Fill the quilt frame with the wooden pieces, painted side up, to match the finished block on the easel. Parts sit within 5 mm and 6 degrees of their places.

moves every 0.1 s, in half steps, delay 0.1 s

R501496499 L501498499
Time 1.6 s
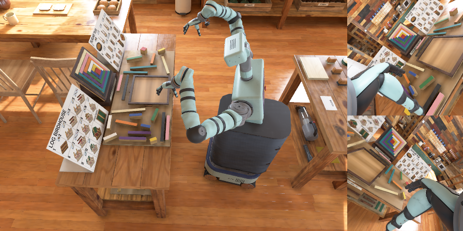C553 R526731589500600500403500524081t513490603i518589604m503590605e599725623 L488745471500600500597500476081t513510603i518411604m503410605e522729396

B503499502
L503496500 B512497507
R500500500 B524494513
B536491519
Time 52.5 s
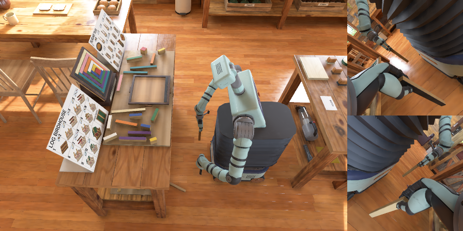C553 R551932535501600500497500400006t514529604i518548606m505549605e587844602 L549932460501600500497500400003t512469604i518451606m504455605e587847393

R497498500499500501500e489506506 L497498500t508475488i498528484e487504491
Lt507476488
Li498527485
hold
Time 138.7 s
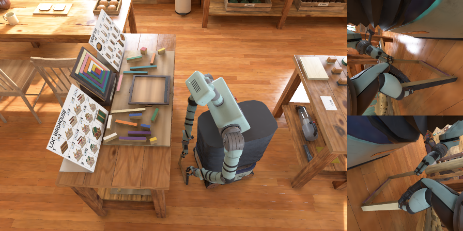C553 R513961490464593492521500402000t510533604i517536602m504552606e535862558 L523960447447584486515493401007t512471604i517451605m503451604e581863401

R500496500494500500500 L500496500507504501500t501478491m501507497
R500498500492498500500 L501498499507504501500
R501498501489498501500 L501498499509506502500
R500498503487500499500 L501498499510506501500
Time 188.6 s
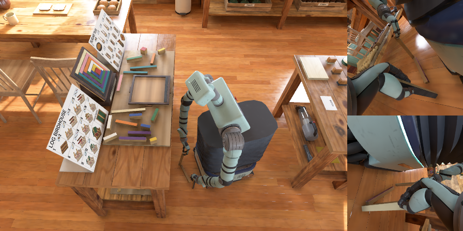C553 R516964496466588466567497426000t508535603i517532600m500553606e521858555 L536970436495600495564499423009t513472604i518450605m503451606e578861396

hold
L503500500
L503502500
L500502500
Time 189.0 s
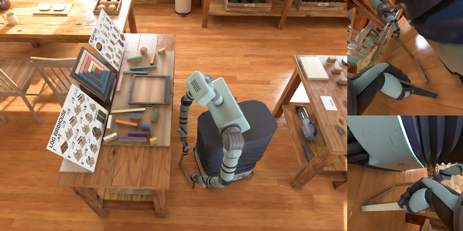C553 R516964496466588466567497426000t508535603i517532600m500553606e521858555 L536970436496600495564499423009t513472604i518450605m503452606e577861397

hold
L500500500
hold
hold
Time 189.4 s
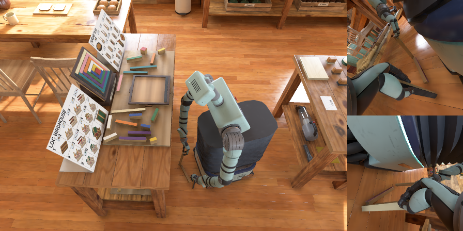C553 R516964496466588466567497426000t508535603i517532600m500553606e521858555 L536971436496600495564499423009t513472604i518450605m503452606e577862397

L500500500
Lt499494499
L500502500
L500502500
L500502500
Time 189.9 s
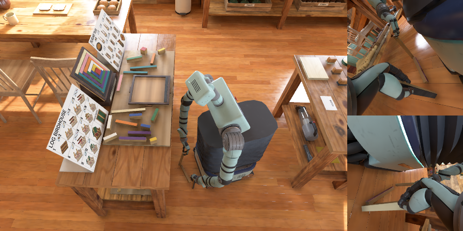C553 R516964496466588466567497426000t508535603i517532600m500553606e521858555 L536971436496600495564499423009t513472604i518450605m503451606e576862398

Lt500495498i500502499
L500500500t500494498m500504498
hold
Rt502516493m504481490
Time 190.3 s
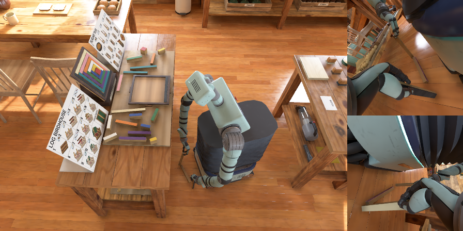C553 R516964496466588466567497426000t508535603i517532600m500553606e521858555 L536972436495600495564499423008t512472604i518451605m503452605e576862399

hold
Lt500496499i500501500m500503499
L503498503t500499500m500501500
Rt503518493m499482491 Lt500501500i500499500m500499500
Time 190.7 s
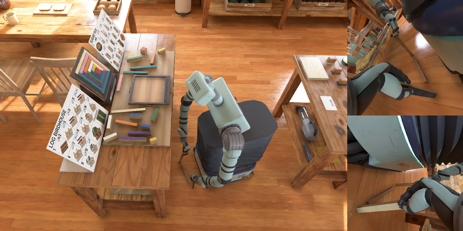C553 R516964496466588466567497426000t508534603i517532600m505553606e521858555 L536972436495600495564499423008t512472604i518451605m503452605e576862399

L501496501t500501500m500499500
Lt500502500i500497500m500498500
Lt500502500i500497500m500497500
Rm505482490 Lt500506500i500494500m500493500
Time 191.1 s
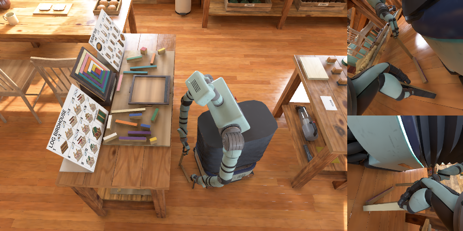C553 R516964496466588466567497426000t508535603i517532600m499552606e521858555 L536972436496600495564499423011t512474604i518450605m503450606e576862399

Lm500492500
Li500495501
Rt504518492m496482491
hold
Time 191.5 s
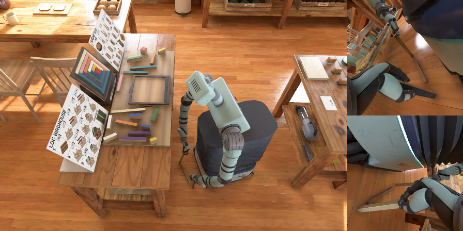C553 R516964496466588466567497426000t507533604i517532600m510553606e521858555 L536972436496600495564499423023t512479604i518444605m503443606e576862399

Rt507519492 Lt501500500
hold
Rt508519492m494482491
hold
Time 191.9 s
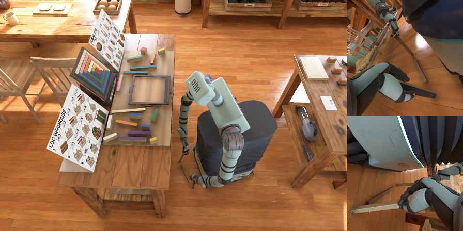C553 R516964496466588466567497426000t507533604i517531599m510553606e521858555 L536972436495600495564499423025t513479604i518442606m503441606e576862399

R501496501t508518493i500501500m497482491 L501498501500498500500
R500496506498506496500t506513495i500502501m504486493 L500498500499490501500
R499494510495512490500t505509497i500502501m504486494 L500496500499482501500
R501494511494514489500t505509497i500502501m499486494 L500496500499480501500
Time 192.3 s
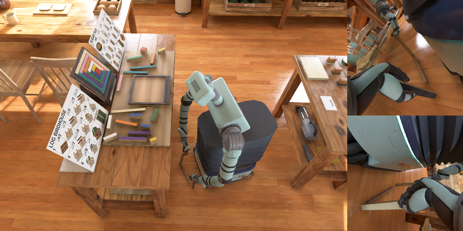C553 R516964496467588466566496425000t509535603i517533600m505553606e521858556 L536972436495600494567499426025t513479604i518442606m503441606e578862400

R501494511495514490500t505508497i500503501 L500498500497480503500
R499494513497512489500i500503502m501487495 L499498499497480503500
R501492511495512487500t506508498m501488495 L499496499497480503500
R499492510494514489500t506508498i500503502 L500496500497488503500
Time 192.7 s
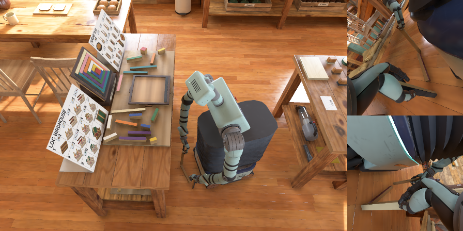C553 R517963499471590466557488419000t509533604i517534601m503553606e523858558 L536972436495600492577499437025t513479604i518442606m503441606e585864405

R499494510495514490500 L503498500499496501500
R500498506
R501500501499502499500
R501500501m501489496
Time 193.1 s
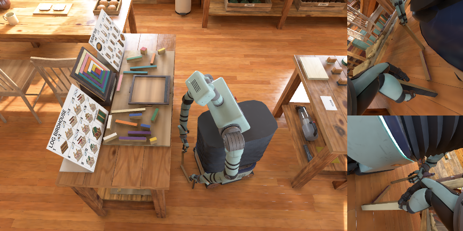C553 R516963501475590466549481415000t509533604i517534601m503553606e524858559 L536972436495600491581499441025t513479604i518442606m503441606e587864408

hold
Rt506508498
hold
hold
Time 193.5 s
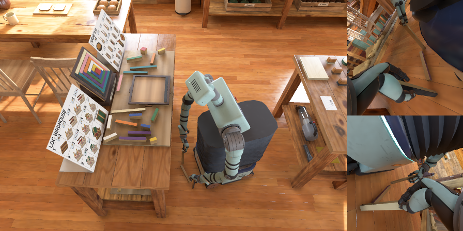C553 R517963501475590465548481415000t509533604i517535601m503553607e524859558 L536972436495599491581499441025t513479604i518442606m503441606e587864408

Li500501500m500501500
R501496499503502500500 Lt500495500i500506500m500506500
R503494497508502500500
R504494498508504500500t507508497 Li500506500m500506500
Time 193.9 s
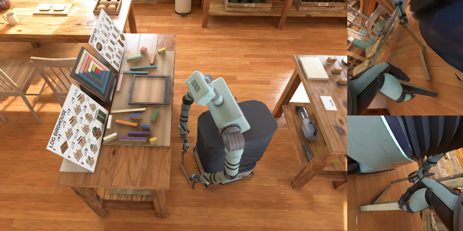C553 R517963501475591466548482414000t509533604i517535601m503553607e524859558 L536972436495599491581499441023t513479604i518444606m503443606e587864408

R504494498507504501500 Lt500496500i500506500m501506500
R503496500507502501500 Lt500496500i500506500m500506500
R503496500508502500500 Lt500496500i500507500m500506500
R504496498508504500500 Lt500499500i500503499m500501499
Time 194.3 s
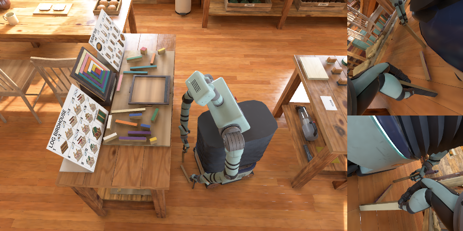C553 R517963501474593473546487412000t509533604i517535601m503553607e524858561 L536972436495599491581499441011t513474605i518451606m503450606e587864408

R504496498507504501500 Lt500494498i500504498m500501498
R501496499504502501500 Lt501489496i499505497m500502498
R500498500 Lt501487496i499507497m500503499
R501500499
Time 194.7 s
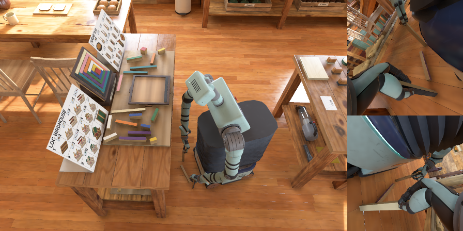C553 R518962501473594478544492410000t509533604i517535601m503552607e523857562 L536972436495599491581499441010t513474604i518452606m503451605e587864408

R503500500 Li500508497m501504498
R501500501 Lt501490497
R500500500
hold
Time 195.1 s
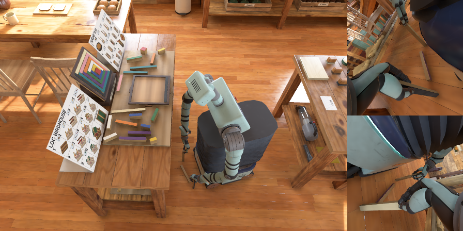C553 R518963501473594478544492410000t509533604i517535601m503552607e524857561 L536972436495599491581499441009t513473604i518452605m504451605e587864408

hold
hold
L500492500
L500490500500502500500
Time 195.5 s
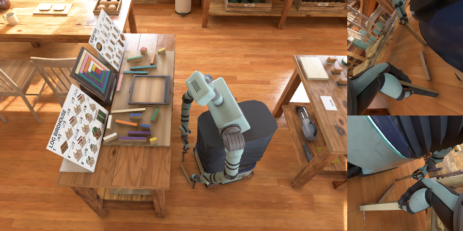C553 R518963501473594478544492410000t509533604i517535601m503552607e524858561 L536972436495599491581499441009t513473604i518452605m504451605e587864408

Rt508508498m500490496 L497492503500512500500
L496494507499522501500
R500500500 L496496507499528501500
L496498507501530501500
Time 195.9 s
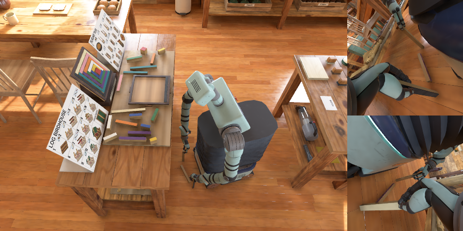C553 R518963501473594478544492410000t509533604i517535601m502552607e524858561 L535971437493599491573499432009t513473604i518452605m504451605e585864404

L497498506500530500500
L496496507500530500500
L496496507500528500500
L495496506500528500500
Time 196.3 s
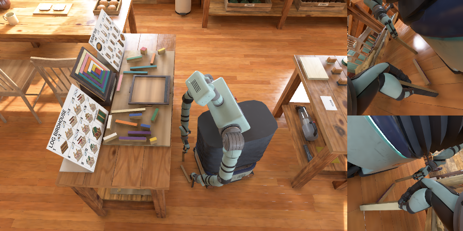C553 R518963501473594478544492411000t509533604i517535601m502552607e524858561 L534971439490599493556500417009t513473604i518452605m504451605e576862399

L495496506500530500500
L496496507500530500500
L496496507500530500500
L496496507500528500500
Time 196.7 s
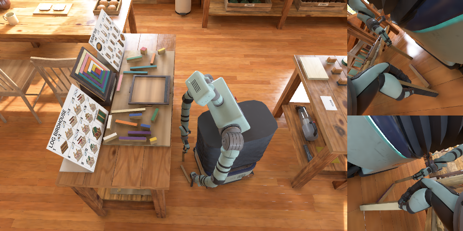C553 R518963501473594478544492411000t509533604i517535601m502552607e524858561 L533971440488599495536499407009t513473604i518452605m504451605e566861398

L496496504500516500500
L499496501
Lt502489496m500503499
hold
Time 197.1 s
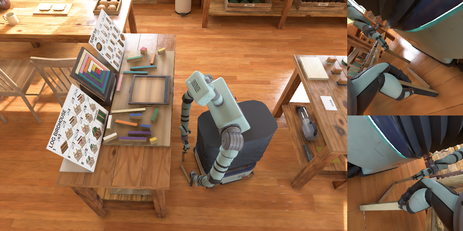C553 R518963501473594478544492411000t509533604i517535601m502552607e524858561 L533971441488599496527499404009t513473604i518452605m504451605e560860398

Rt506506498m501493497
Rt502502499i500501500m500497499
Rt500499500m500501500
Rt500498500i500502500m500501500
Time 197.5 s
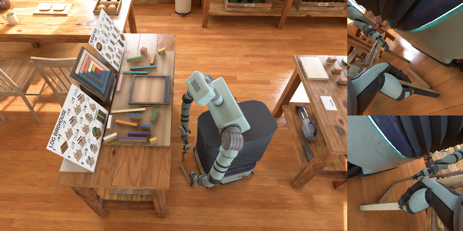C553 R518963501473594478544492410000t508533603i517534601m502553607e524858561 L533971441488599496527499404009t513473604i519452605m504451605e560860398

Ri500503501m500501500
Rt502497500i500505501m500502499
Rt502494500i500511502m500505499
Rt504489501i501519504m501509499
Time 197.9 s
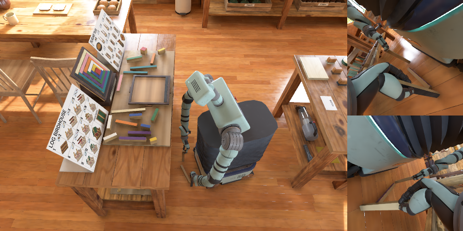C553 R518964501473594478544492411003t508530603i517537601m502556607e524858561 L533971441488599496527499404009t513473604i519452605m504451605e560860398

Rt503488501i501520504m501507499
Rt503491501i501515503m501503499
Ri500509501m501499499
Ri500504500
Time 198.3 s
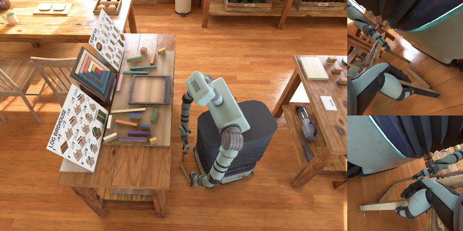C553 R518964501473594478544492411029t512519604i518558605m503563605e524858561 L533971441488599496527499404009t513473604i519452605m504451605e560860398

Ri500502500m500499500
hold
Ri500501500
hold
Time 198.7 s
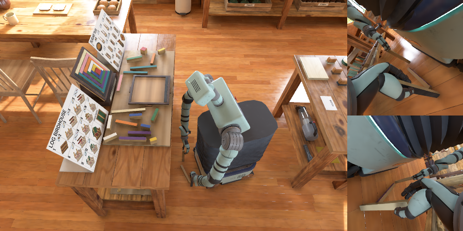C553 R518964501473594478544492411031t512518605i518560605m503561605e524858561 L533971441488599496527499404009t513473604i519452605m504451605e560860398

hold
hold
hold
hold
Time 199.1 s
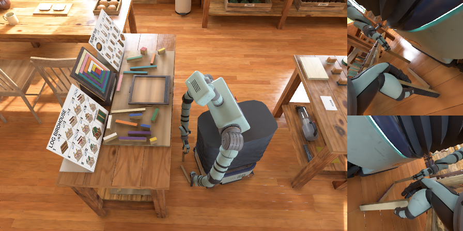C553 R518964501473594478544492411031t512517605i518561605m503561605e524858561 L533971441488599496527499404009t513473604i519452605m504451605e560860398

hold
hold
hold
hold
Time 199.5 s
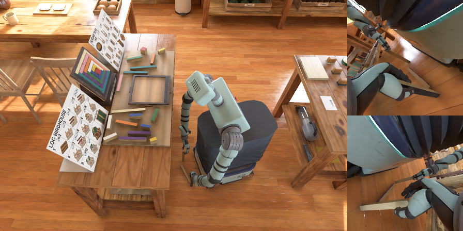C553 R518964501473594478544492411031t512517605i518561605m503561605e524858561 L533971441488599496527499404009t513473604i519452605m504451605e560860398

hold
hold
hold
hold
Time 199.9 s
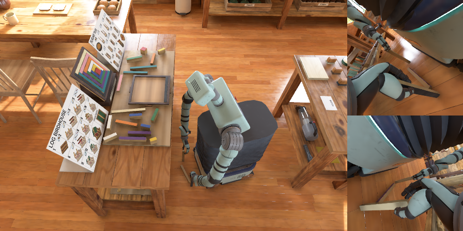C553 R518964501473594478544492411031t512517605i518561605m503561605e524858561 L533971441488599496527499404009t513473604i519452605m504451605e560860398

hold
R500498497503508500500
R498498496506518500500
R500498494507522498500
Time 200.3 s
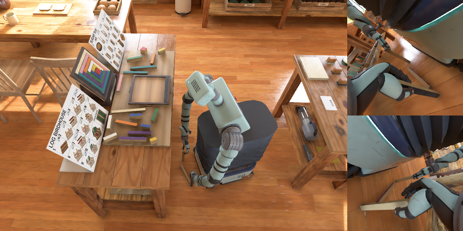C553 R518964500472594481540493409031t512517605i518561605m503561605e524858561 L533971441488599496527499404009t513473604i519452605m504451605e560860398

R500500494507520498500
R497500494506520500500
R498500496506520500500
R498498493506520500500
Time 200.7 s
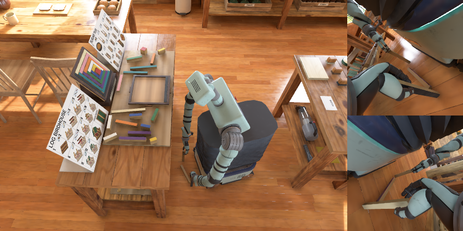C553 R517964500471595490525497403031t512517605i518561605m503561605e529859561 L533971441488599496527499404009t513473604i519452605m504451605e560860398

R498498493506520500500
R500498497503512500500
hold
hold
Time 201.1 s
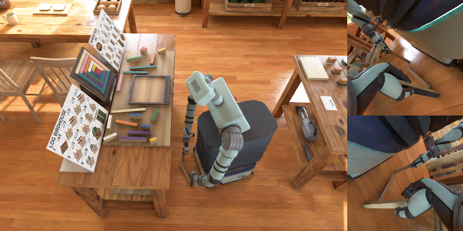C553 R517965499472596496514500401031t512518605i518561605m503561605e535861561 L533971441488599496527499404009t513473604i519452605m504451605e560860398

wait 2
R500498500t500506500i500495500m500495500
hold
R500496500m500495500
Rt500505500i500495500m500495500
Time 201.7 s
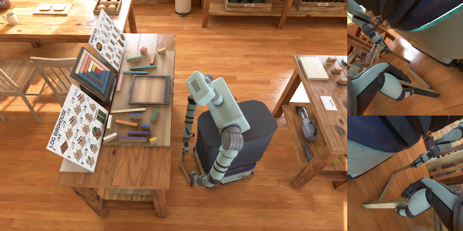C553 R517965499471596496514500401023t512522605i517557605m503557605e535861561 L533971441488599496527499404009t513473604i519452605m504451605e560860398

Rt500504500i500495500m500495500
R500498500t500504500i500495500m500495500
Rt500505500i500495500m500495500
Rt500505500i500495500m500495500
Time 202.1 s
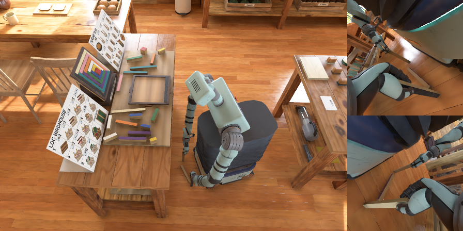C553 R516965499471596496514500401013t512526605i517552605m503552605e535861561 L533971441488599496527499404009t513473604i519452605m504451605e560860398

Rt500501500i500495500m500495500
Rt500504499i500498499m500499499
Rt501510496i500495498m500498498
Rt502517494i500493497m500497498
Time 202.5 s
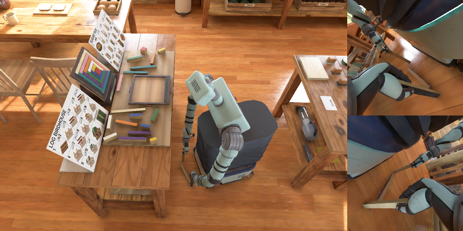C553 R516965499471596496514500401010t512527605i518549606m503549606e535861561 L533971441488599496527499404009t513473604i519452605m504451605e560860398

Rt502517494i500491497m500495498
Rt501515495
Ri499490496
hold
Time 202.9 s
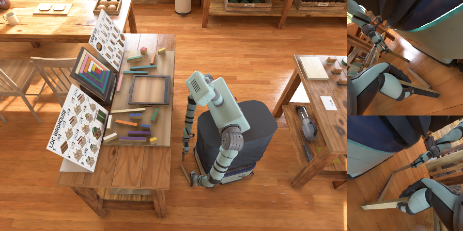C553 R516965499471596496514500401008t513529604i518550605m503550605e535861561 L533971441488599496527499404009t513473604i519452605m504451605e560860398

Rm501494497
hold
hold
hold
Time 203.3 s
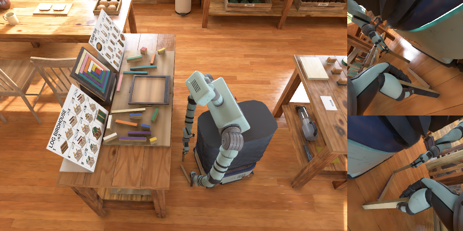C553 R516965499471596496514500401008t513529604i518549605m503550605e535861561 L533971441488599496527499404009t513473604i519452605m504451605e560860398

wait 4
R500492500t502519492i499488495m500494497 L502496504t503484495i498512495m500506498
R500488500t502520492m500493497 L502496507501498499500t503481493i498514494m500507497
R496490496496492504500 L503496508501496499500t503480493
R491496489493484507500 L503496508
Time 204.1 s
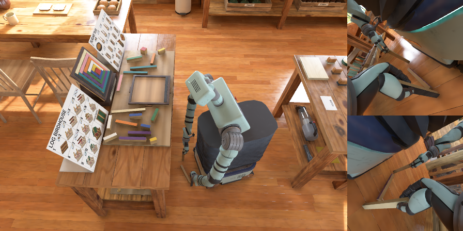C553 R516964499471596496514500401008t513529604i518549605m503550605e535860562 L533971442489599496527500404008t514472604i517452605m504452605e560860399

R488498489493482507500 L503496508501498501500
R488498489492482509500 L503496508
R488498489492480509500 L502496507500496500500
R490498488492480506500 L502496507500496500500
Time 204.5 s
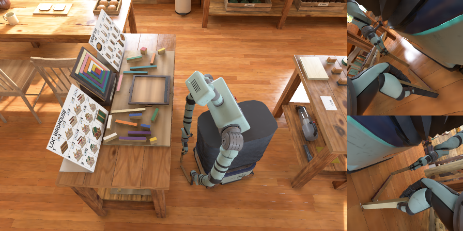C553 R514964496466593487527496404008t513529604i517549605m503550605e531860560 L534971443488599497529500404008t514472604i517452605m504452605e562860399

R488498489493480507500
R490498491493482507500 L500496503t501481493i500515494m500505498
R495498490496490504500
R501500490
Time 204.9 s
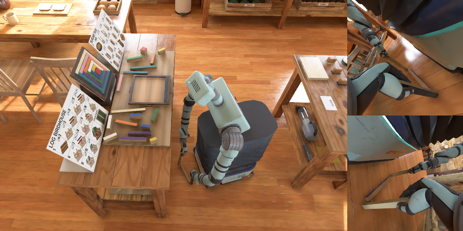C553 R511964493464590476541493409008t513529604i517549605m503550605e526860556 L534970444489599497531500405008t514472604i517452605m503452605e562860399

R504500493
hold
hold
hold
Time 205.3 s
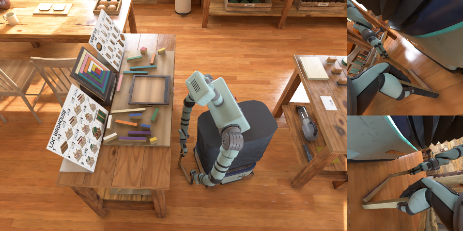C553 R511964492464590476542493410008t513529604i517549605m503550605e527861554 L534970444489599497531500405008t514472604i517452606m503452605e562860399

R509496508499496501500
R518496513499494501500
R520498510 Lt500481493
R519498506
